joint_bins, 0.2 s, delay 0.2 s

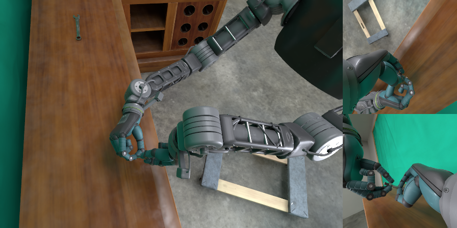R joints 38 13 -14 68 -86 39 154, 735 -95 1056, 26 87 -42, 82 3 58, 0, tips 17 35 106, 20 50 107, 6 45 63, -10 43 56. L joints 71 -14 -27 44 31 -95 173, 708 -81 1080, 58 -59 -56, 48 -32 82, 5, tips 16 -37 123, 23 -57 125, 6 -57 124, -10 -43 56. Torso joints 376. Base. Camera 827 66 1629, -40 -33 -85, -78 62 13

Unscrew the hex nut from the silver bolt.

128 128 128 128 128 128 128 0 128 128 128 128 128 128 128 128 128 128 128 128 128 128 126 129 127 127 127 18 128 135 130 129 123 129 128 124 129 128 128 128 128 128 128 128
